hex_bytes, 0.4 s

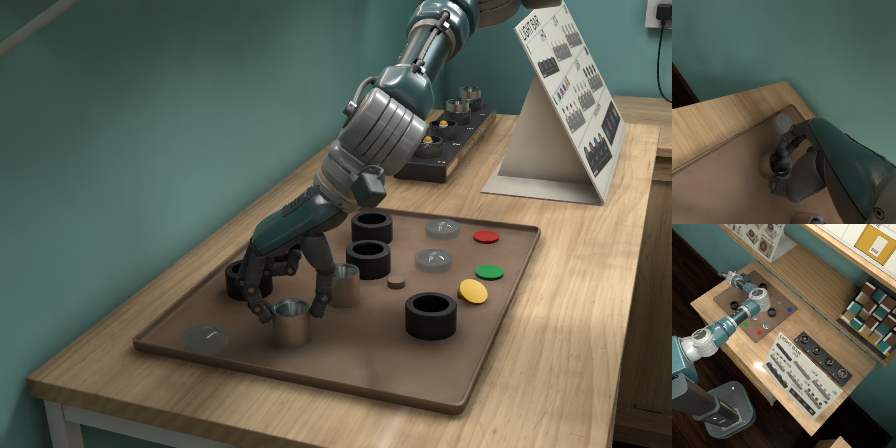R -65 451 830, 0 100 0, -100 0 -1, 41, tips 15 18 124, 24 75 125, 6 74 125, -10 41 66, -21 39 60. Base. Camera 494, -1 39 92, 100 3 0

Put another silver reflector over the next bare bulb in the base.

800800800800800800C2080D8347F68007F98008007E47F68008007F37FE8007F2800800800
